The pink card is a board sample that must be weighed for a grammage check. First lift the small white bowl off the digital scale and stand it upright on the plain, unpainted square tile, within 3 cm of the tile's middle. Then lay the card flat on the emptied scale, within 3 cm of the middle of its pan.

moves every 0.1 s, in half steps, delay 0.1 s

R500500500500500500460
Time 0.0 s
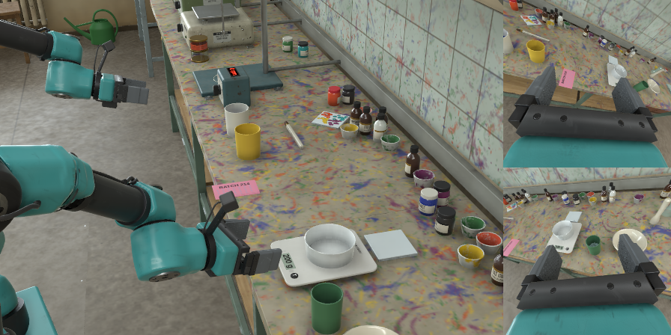C530 R499666472581531550553500415094 L428650612595527518524480405094

R506504508499500502460
R515512519499500504460
R525520535498502506463
R534524546498502508500
R541532557497500510500
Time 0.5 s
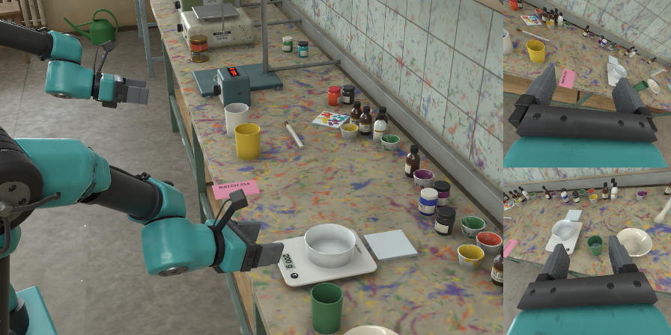C530 R504669478580535549552501414056 L428650612595527518524480405094

R549538565496502511500
R553540573498502512500
R552540575498502512500
R554542575496502513500
R555542578496502513500
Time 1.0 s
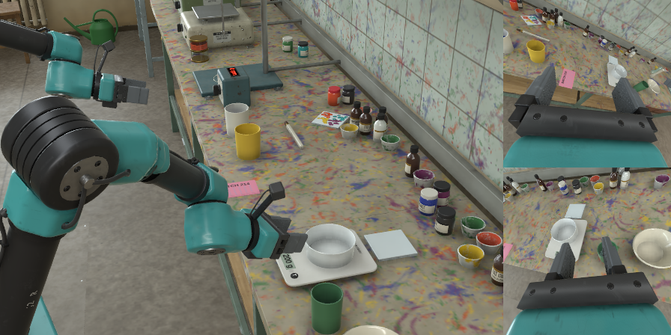C530 R517679496577544547550504414046 L428650612595527518524480405094

R555542578498500514500
R552540575498500512500
R554544575496502511500
R553544573496502513500
R553548571498502514500
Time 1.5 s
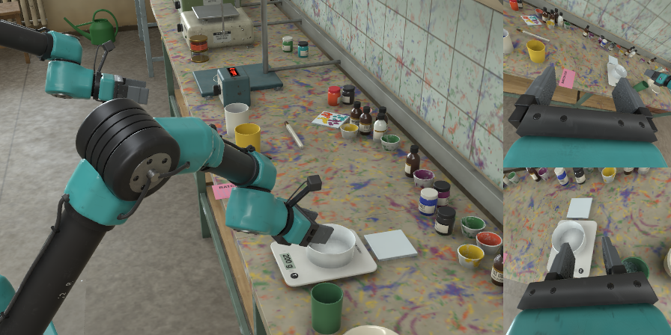C530 R533692518571556543548507412046 L428650612595527518524480405094

R548550567498500512500
R541552557497500510500
R534548546498500508500
R525540535500500506500
R518532522501500504500
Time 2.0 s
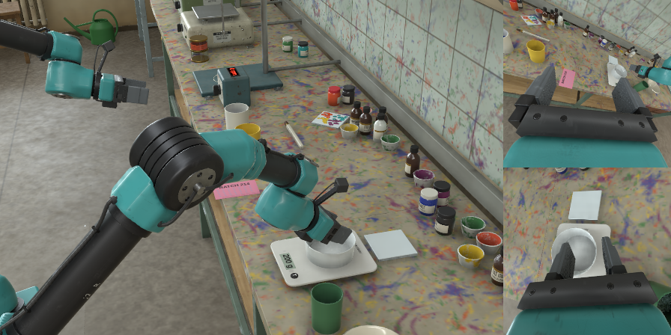C530 R543705532566563541546509412046 L428650612595527518524480405094

R511520512
R505510506
hold
hold
hold
R504518499
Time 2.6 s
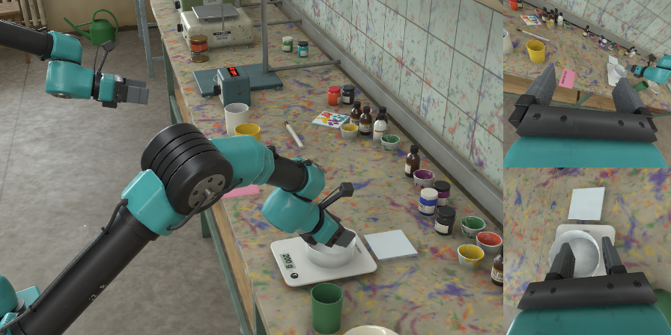C530 R544708534565563541546510412046 L428650612595527518524480405094

R509538499
R513552500497502501500
R514554502498502499482
R513548504500500500500
R511536505
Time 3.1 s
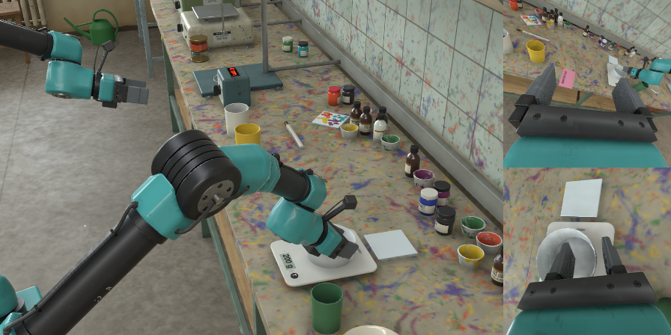C530 R547720535565564540546509412038 L428650612595527518524480405094

R506518502
R502506501
hold
R500500500500500500472
hold
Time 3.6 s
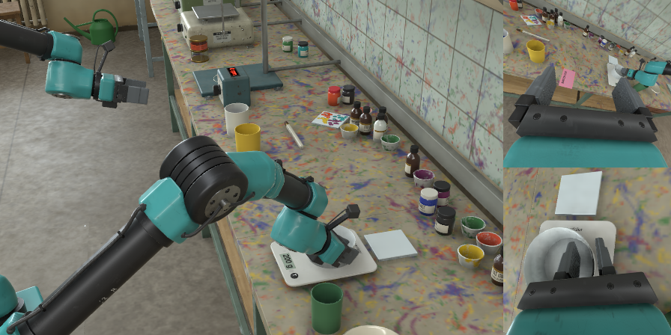C530 R548723535565564541546510412028 L428650612595527518524480405094

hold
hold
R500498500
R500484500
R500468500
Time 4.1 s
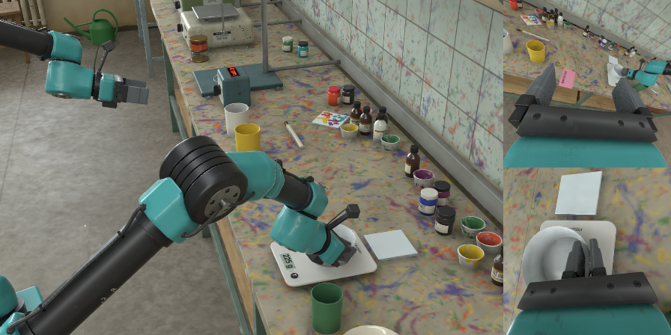C530 R548723535565564541546509412012 L428650612595527518524480405094

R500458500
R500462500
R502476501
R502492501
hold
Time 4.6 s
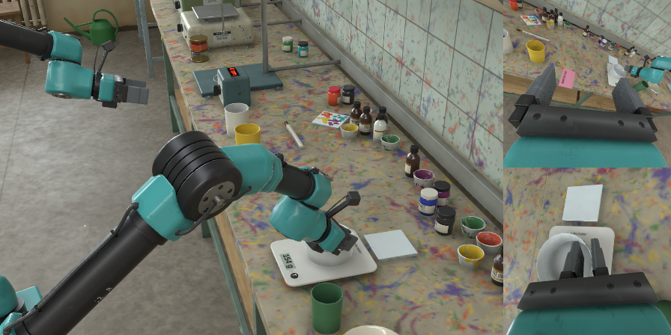C530 R548714535565564541546509412016 L428650612595527518524480405094

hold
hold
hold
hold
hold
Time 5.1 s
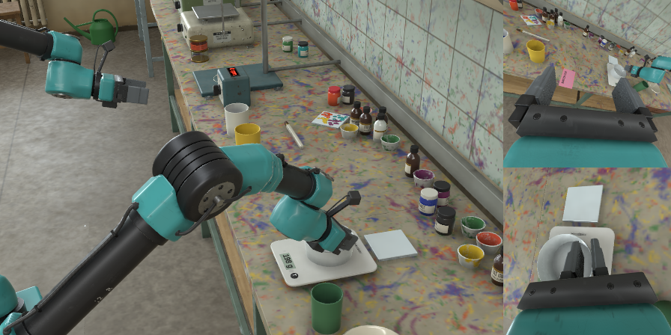C530 R549714535565564541546510412015 L428650612595527518524480405094

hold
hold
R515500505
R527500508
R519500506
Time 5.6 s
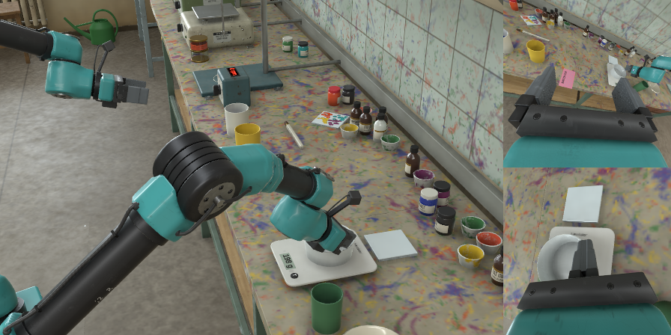C530 R550714536565564541546510412000 L428650612595527518524480405094

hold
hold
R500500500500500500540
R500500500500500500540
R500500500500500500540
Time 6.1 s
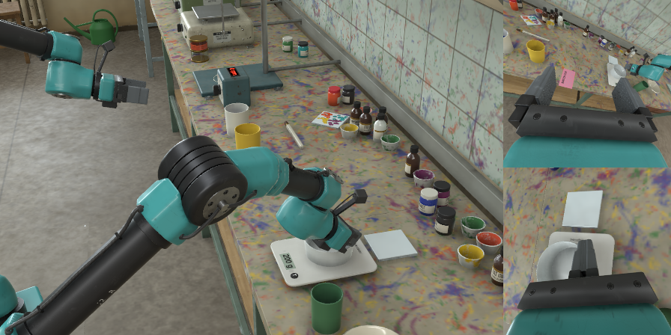C530 R552714536565564541546509412007 L428650612595527518524480405094

R500500500500500500535
hold
hold
hold
hold
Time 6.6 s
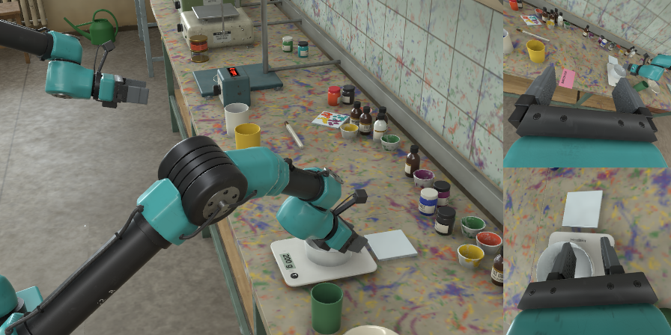C530 R552714536565564541546509412046 L428650612595527518524480405094

R500504500
R495518503
R490534505500500500482
R490540505
R492534504
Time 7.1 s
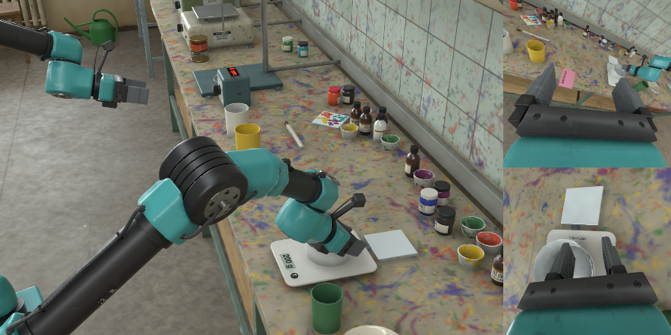C530 R551718537565564541546510412044 L428650612595527518524480405094

R496520501
hold
hold
R500500500500500500472
hold
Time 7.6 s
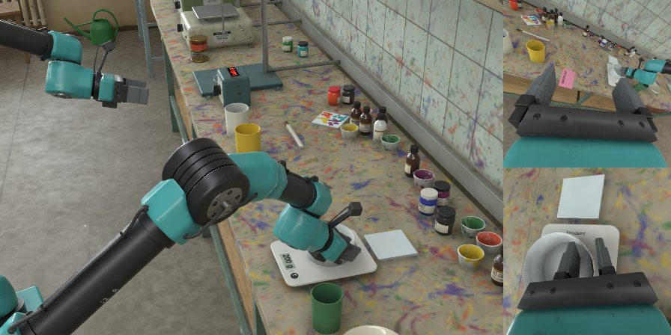C530 R550723537565564541546510412028 L428650612595527518524480405094

hold
R500500500
hold
hold
R500498500
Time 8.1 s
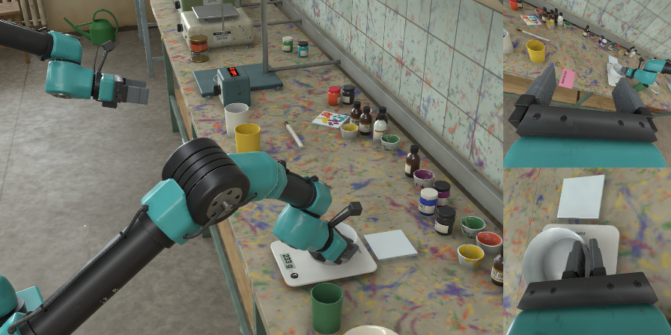C530 R550723537565564541546509412011 L428650612595527518524480405094

R500484500
R500468500
R500458500
R500460500
R500474500
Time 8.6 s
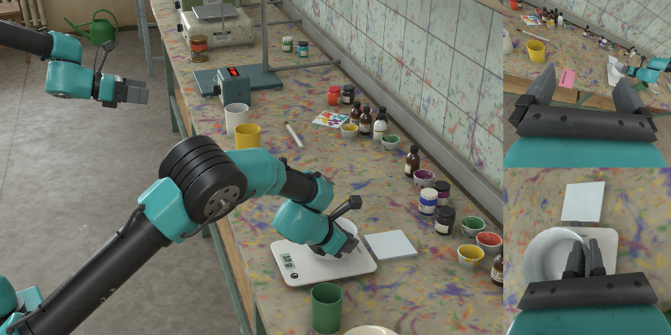C530 R550717537565564540546509412011 L428650612595527518524480405094

hold
hold
R518498503
R537498507
R555500511502500501500
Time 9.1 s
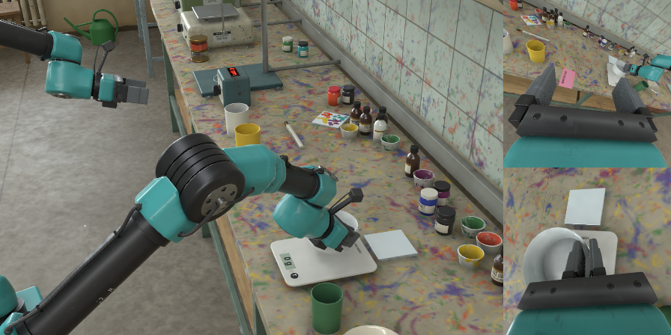C530 R553714538565564540546509411011 L428650612595527518524480405094

R566498516
R583496517503500499500
R592498520
R594504521
R592512520
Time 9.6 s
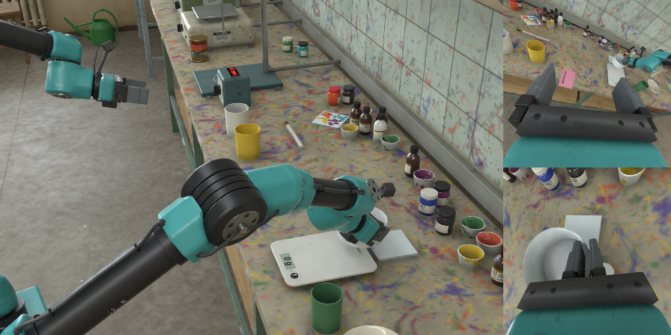C530 R573714543565564540545510411011 L428650612595527518524480405094

R573522514
R553532510
R533532508
R518528503
R506514502
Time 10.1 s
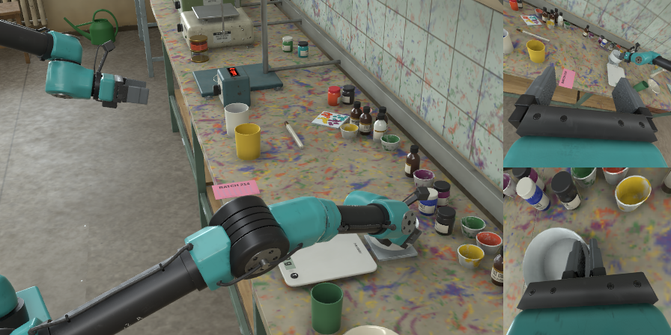C530 R588721546565564541546510412011 L428650612595527518524480405094

hold
hold
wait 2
R500502500
R500504500
R498504499
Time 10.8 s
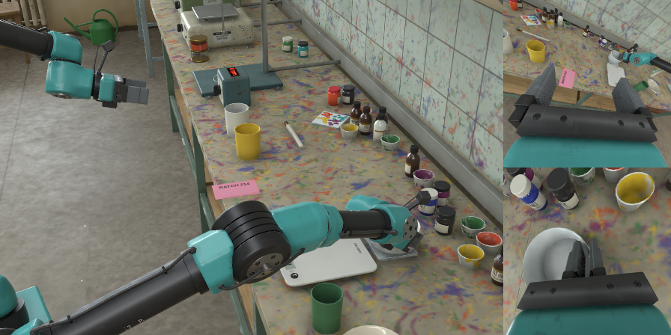C530 R589723546565564541546510412011 L428650612595527518524480405094

R498504499
R499508502
R499510502
R500510500
R500510500
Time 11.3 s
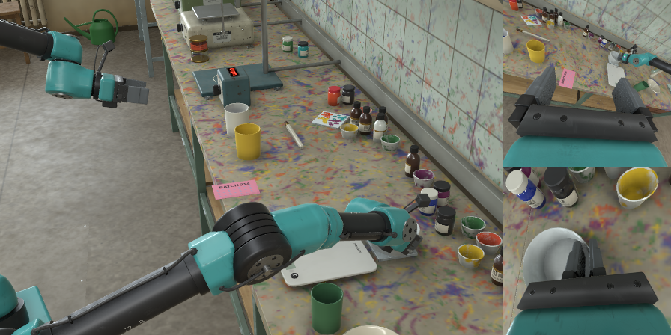C530 R588725546565564541546510412011 L428650612595527518524480405094

R500500500
hold
hold
hold
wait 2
R500500500501500498523
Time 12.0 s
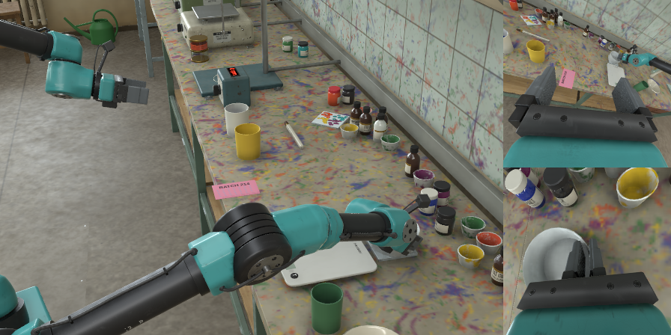C530 R589725546565564541546510412011 L428650612595527518524480405094

hold
hold
hold
hold
hold
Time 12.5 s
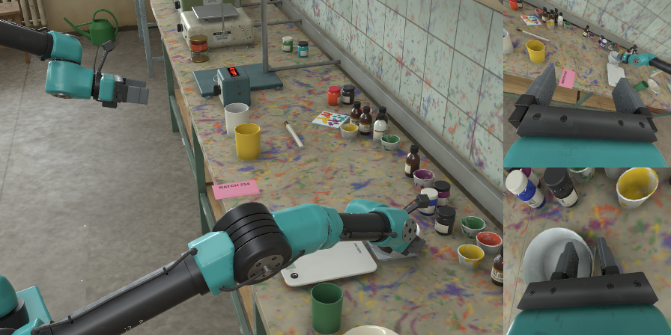C530 R589725546566563541546510412034 L428650612595527518524480405094

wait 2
R491480495 L504510501506500500460
R483460486 L508520502514502502460
R479444474498500499500 L511532505520502502460
R477444459496502501500 L515540505527502502465
R479442441493504502500 L519548506530504503500
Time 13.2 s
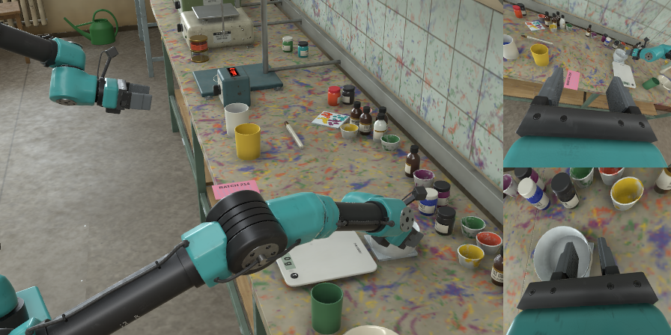C530 R584715541566563540545508411034 L431657613595525521523494403063

R482448423491506503500 L522552505534504504500
R485456414491506503500 L523556507537504503500
R487464412491506501500 L524556505537504503500
R493474422493506502500 L521556507539504504500
R496480434493506502500 L522556505539504504500
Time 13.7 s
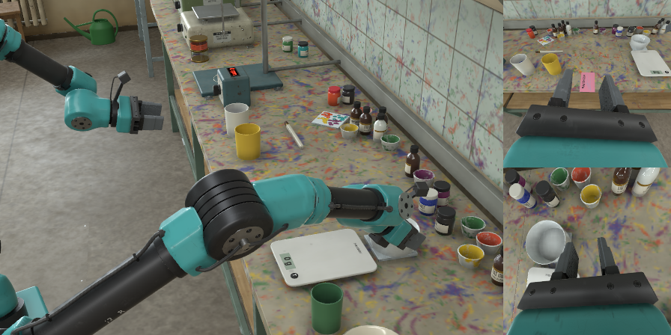C530 R581703519567567531540502409034 L437672614594521525519528406046

R495486448 L523556507537504503500
R497488461496502501500 L523556507539506504500
R498494479 L522558505539506504500
L522558505537504503500
L522556505537504503500
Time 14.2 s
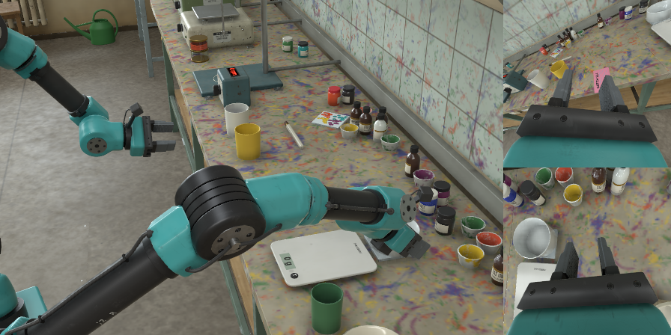C530 R580701511567568528539500408034 L442685616595516527514556419046

L524556505539504504500
L524556505539504504500
L524556505537504503500
L522556505537504503500
L522558505539504504500
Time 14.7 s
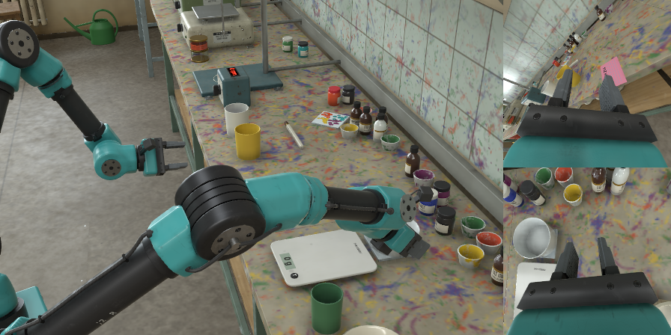C530 R580701511567568528539500408034 L449702618596509528508584446046

L522556505537504503500
L524556505537504503500
L524556505537504503500
L524558505539504504500
L522554505537504503500
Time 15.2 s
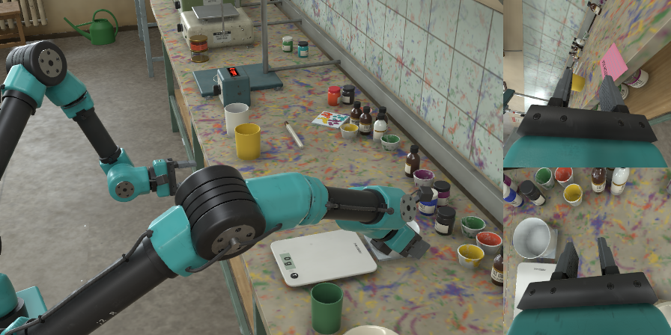C530 R580701511567568528539500408034 L455718619596502527504598479046

L520554504534504504500
L520552504526502504500
L520550504518502502500
L518546503
L513536504
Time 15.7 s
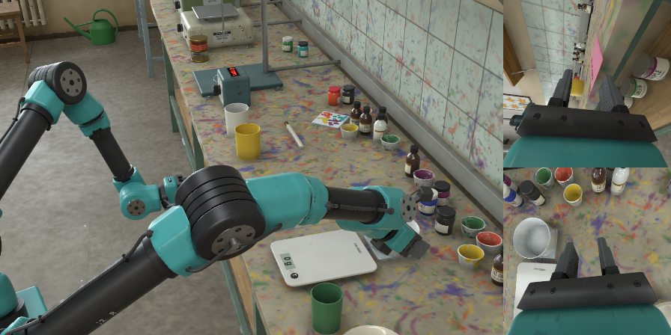C530 R580701511567568528539500408034 L460730620597499524501600500046

L508520502500500500500
hold
hold
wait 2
L514496502500500500484
L526492504500500500472
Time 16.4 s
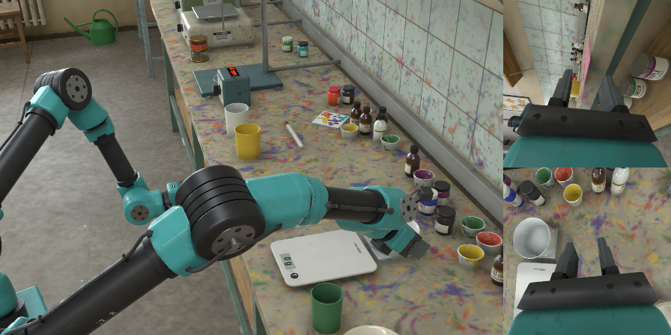C530 R580701511567568528539500408034 L462734621597499524501600500046

L530492505
L523496507
L513500504
hold
hold
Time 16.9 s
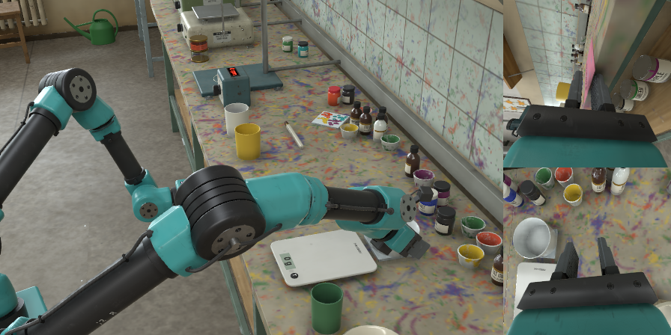C530 R580701511567568528539500408034 L468733622597499524501600500018

L500500500500500500482
hold
hold
hold
L500496500
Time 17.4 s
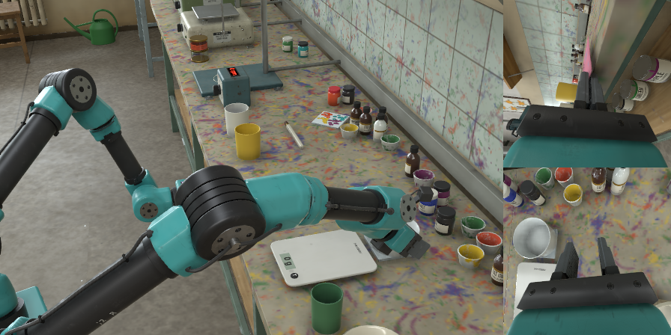C530 R580701511567568528539500408034 L468733622597499524501600500001

L500480500499500502500
L502462501501500504500
L510454503500500506500
L516462503498500508500
L512476502
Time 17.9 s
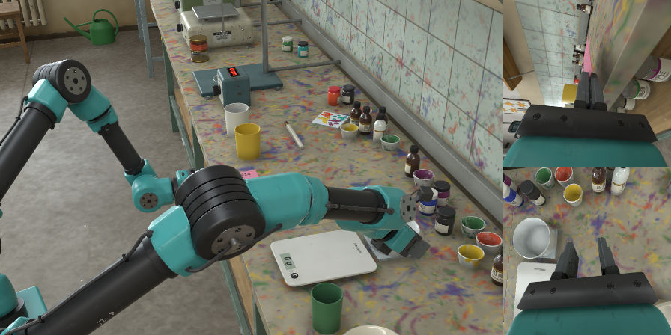C530 R580701511567568528539500408034 L469725623597502524498600500001

L504490501499500502500
hold
hold
L509488490
L519472479
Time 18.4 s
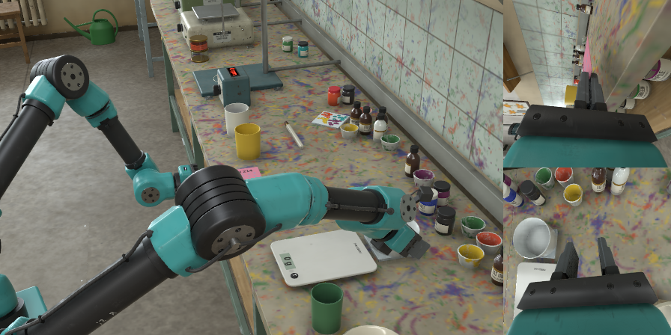C530 R580701511567568528539500408034 L470722622597504524496600499001

L530460465499502502500
L540454452501506504500
L553456437501514509500
L564464423500520513500
L568478414502524515500
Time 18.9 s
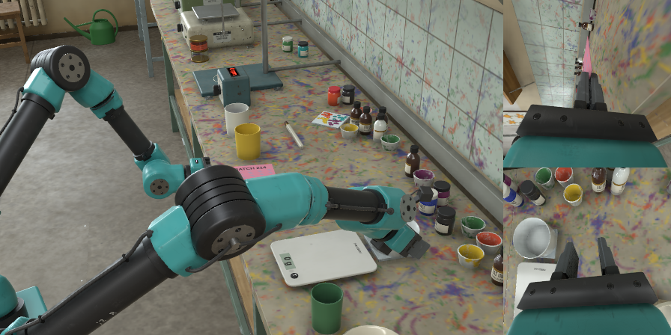C530 R580701511567568528539500408034 L483711608598510515490599500001

L572490409502526515500
L570498411502526515500
L572502409501526517500
L570502411501526517500
L573502407502528515500
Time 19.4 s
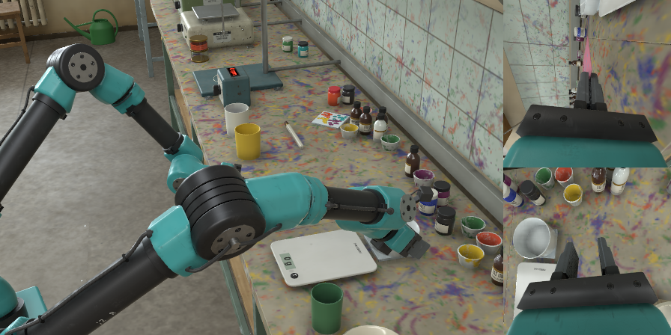C530 R580701511567568528539500408034 L503710583597525492476597505001

L570504411502526515500
L570504411501526517500
L567506414502524515500
L565510418502524515500
L553516431500518513500
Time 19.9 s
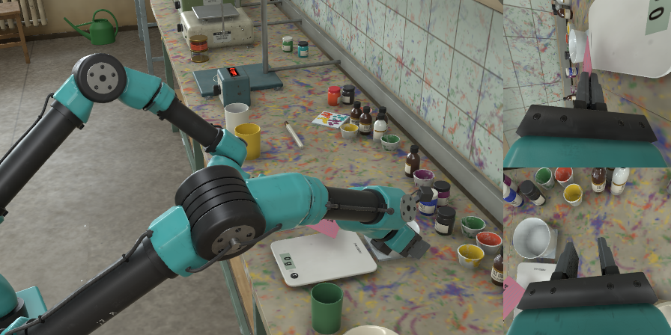C530 R580701511567568528539500408034 L522712560587538470465592514001

L546518441501514511500
L531520460500508506500
L521518473
L510512488
L504504495
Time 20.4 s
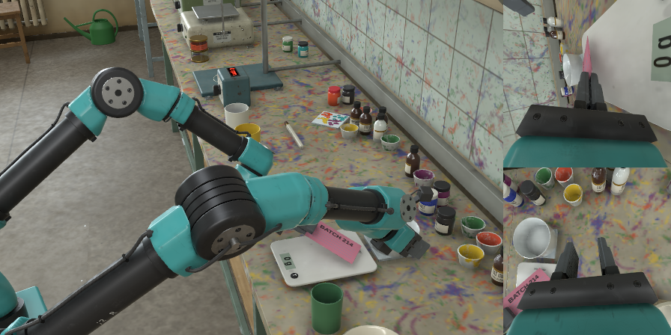C530 R580701511567568528539500408034 L530716549583542464461591516001

hold
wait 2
L500502500
L500504500500500500517
hold
hold
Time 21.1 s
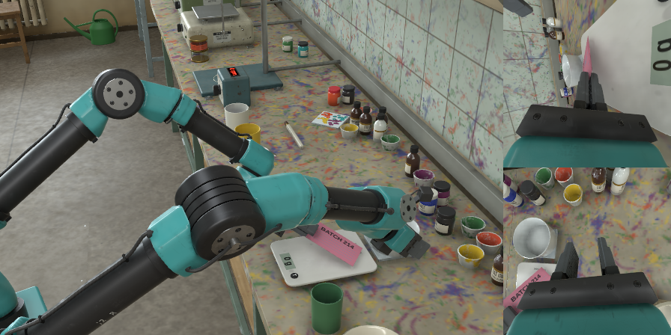C530 R580701511567568528539500408034 L530717549583542464461591516011

hold
L500502500502500501522
L500510500505502510500
L501518498510502522500
L501522498513500527500
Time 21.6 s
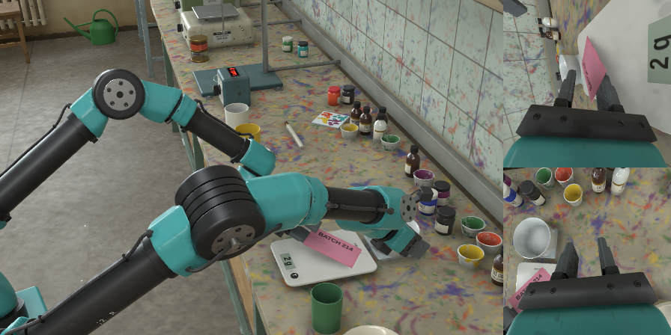C530 R580701511567568528539500408034 L530718549581547464457588519040

L500522500513498527500
L499520502513498527500
L500518500513498527500
L492512504509498518500
L481504509
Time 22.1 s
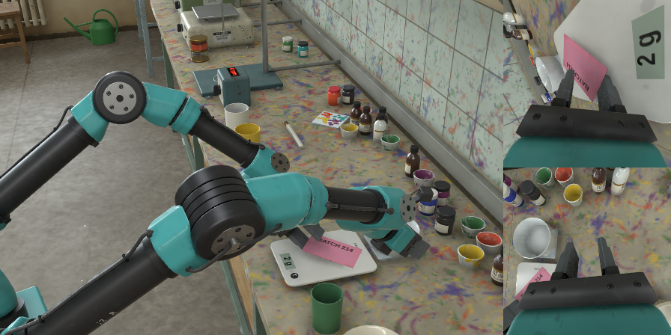C530 R580701511567568528539500408034 L529724549567568471437573527040

L469498513
L464494514500500500530
L463474518
L461452517
L457434518
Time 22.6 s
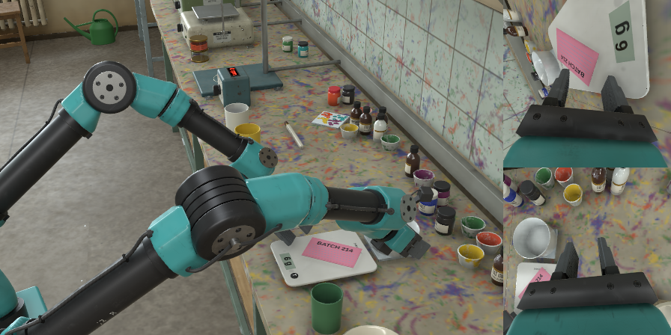C530 R580701511567568528539500408034 L520718554566569472436572527063

L454428521
L456428522
L461438517
L469452511
L476464509
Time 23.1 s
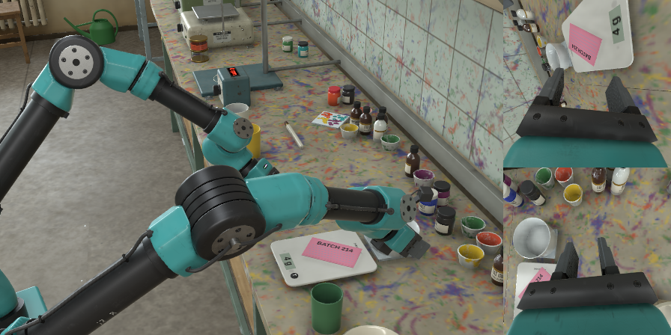C530 R580701511567568528539500408034 L508701558566569472436572527070

L487480507
hold
hold
hold
hold
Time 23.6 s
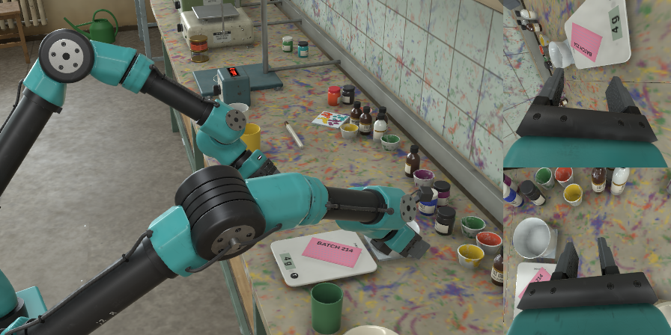C530 R580701511567568528539500408034 L507698559566569472436572527070

hold
hold
hold
hold
hold
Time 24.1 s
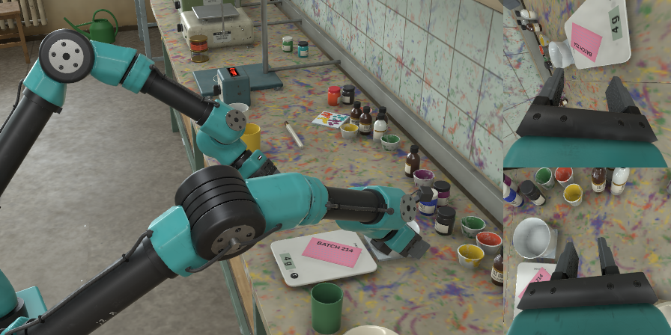C530 R580701511567568528539500408034 L507698559566569472436572527070

done
